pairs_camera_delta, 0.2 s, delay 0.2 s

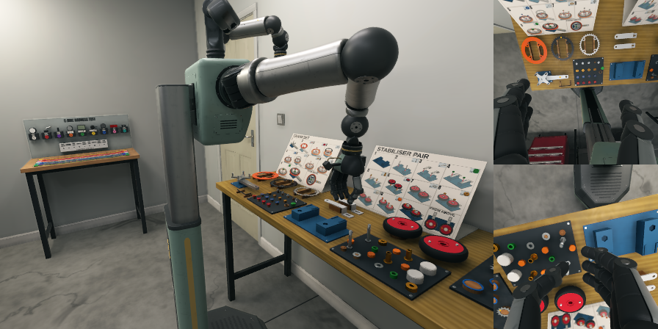R 324 105 867, 0 95 30, -38 -28 88, 18, tips 0 -19 145, 23 17 147, 0 17 147, -23 17 147. L 165 -366 1302, 3 97 24, 36 22 -91, 126, tips 0 76 145, 23 -74 147, 0 -74 147, -23 -74 147. Base. Camera 495, -3 -97 -24

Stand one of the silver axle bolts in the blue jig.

R: position x=+12 y=+60 z=-1 rotation rx=+1.0 ry=-0.1 rz=-0.2 grip=+1 thumb thumb_x=+0 thumb_y=+0 thumb_z=+0 index index_x=+0 index_y=+0 index_z=+0 middle middle_x=+0 middle_y=+0 middle_z=+0 ring ring_x=+0 ring_y=+0 ring_z=+0 | L: position x=+0 y=+0 z=+0 | base forward=+0 left=+0 turn_left=+0.0
